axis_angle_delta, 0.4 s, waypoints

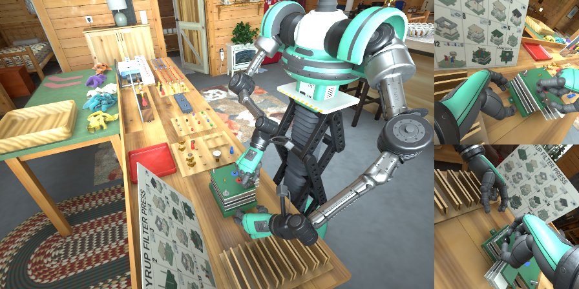R 391 157 102, 0 1 -100, 94 34 1, 9, tips 18 30 106, 18 63 107, 6 45 63, -10 43 56, -22 41 51. L 449 246 87, -35 -76 -56, -94 30 17, 45, tips 15 -17 124, 24 -77 125, 7 -77 125, -10 -40 66, -21 -40 59. Base. Camera 735 661 719, -33 -74 -58, -90 44 -5

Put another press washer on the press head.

right position: 0.0 0.0 -1.0; gripper: 0.0; thumb: 0.1 0.3 -0.1; index: 0.1 -0.4 -0.2; middle: 0.0 0.0 0.0; ring: 0.0 -0.1 0.0; little: 0.0 0.0 0.0
left gripper: 4.5; thumb: 0.0 0.0 0.0; middle: 0.0 0.0 0.0; ring: 0.0 0.0 0.0; little: 0.0 0.0 -0.1
base: 0.0 0.0 0.0
